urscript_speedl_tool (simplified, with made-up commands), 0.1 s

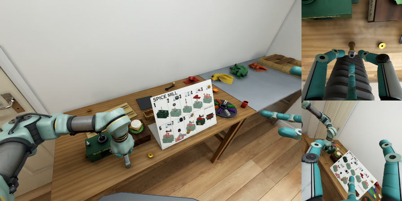R 314 205 229, -86 7 50, 50 -9 86, 142, tips 0 -82 147, 71 41 147, -71 41 147. L -116 566 292, 0 100 0, 59 0 80, 39, tips 0 26 147, 24 -14 146, -24 -14 146. Base. Camera 667, 0 63 77, 100 0 0

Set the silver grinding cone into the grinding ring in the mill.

right: speedl(in_tool([0.000, 0.000, 0.000, 0.00, 0.00, 0.00]), a=5)
right: rq_move(0)
right: set_thumb([0.000, 0.000, 0.000])
right: set_index([0.000, 0.000, 0.000])
right: set_middle([0.000, 0.000, 0.000])
left: speedl(in_tool([0.001, -0.004, 0.048, 0.00, 0.00, 0.00]), a=5)
left: rq_move(200)
left: set_thumb([0.000, -0.015, 0.000])
left: set_index([-0.010, 0.005, 0.000])
left: set_middle([0.010, 0.005, 0.000])
set_base([0.000, 0.000, 0.00])
